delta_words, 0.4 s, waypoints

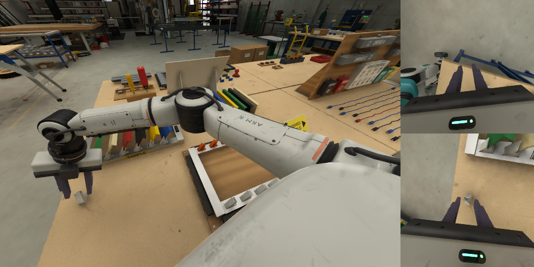R -394 433 190, -34 93 -17, 83 37 41, 42. L -470 319 -16, 0 100 0, -74 0 68, 29. Base. Head -34 43. Camera 486, 0 68 73, 100 0 0

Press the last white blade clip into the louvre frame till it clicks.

R left 8 down 24 near 6 tipaway 0 L right 0 B500500500 E501500
